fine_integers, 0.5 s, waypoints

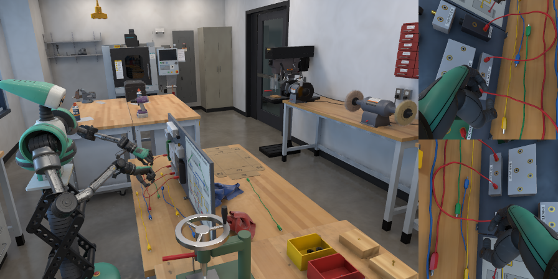R 488 -162 118, 52 -38 -76, 64 77 5, 7, tips 18 31 106, 18 63 108, 6 43 74, -10 40 66, -22 40 60. L 509 127 115, 47 14 -87, -61 76 -20, 7, tips 18 -31 107, 18 -63 108, 6 -43 74, -10 -40 66, -22 -39 59. Base. Camera 374 -1691 854, 27 91 -31, 96 -29 -4
48815,-16172,11773,8623,23006,-2425,689,1762,3107,10598,1788,6259,10754,641,4333,7374,-985,4025,6615,-2173,3959,5959,50905,12720,11521,-9327,24588,-448,716,1754,-3110,10657,1781,-6307,10776,612,-4346,7385,-1003,-4033,6609,-2165,-3891,5927,0,0,0

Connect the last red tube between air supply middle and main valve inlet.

46175,-19224,8392,14492,20998,-3959,707,1755,3074,10599,1784,6230,10749,637,4356,7312,-987,4032,6597,-2158,3960,5970,45153,24820,10269,-14772,21367,3153,708,1759,-3082,10649,1776,-6267,10768,608,-4364,7389,-1008,-4069,6597,-2142,-3894,5934,-8,3,0
